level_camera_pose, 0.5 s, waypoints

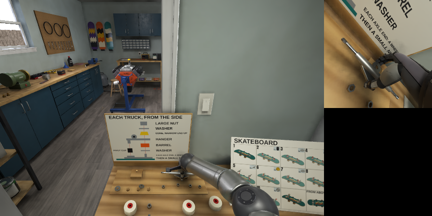R 103 641 552, 0 100 0, 5 0 100, 62, tips 13 2 105, 20 76 105, 5 78 106, -8 34 56. Base. Head 0 25. Camera 674, 0 43 90, 100 0 0
R526660388500600500505500600062t500500500i500500500m500500500r500500500 B500500500 E500500

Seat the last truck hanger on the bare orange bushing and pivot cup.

R526659388500600500505500600043t500511500i499493500m500494499r500500497
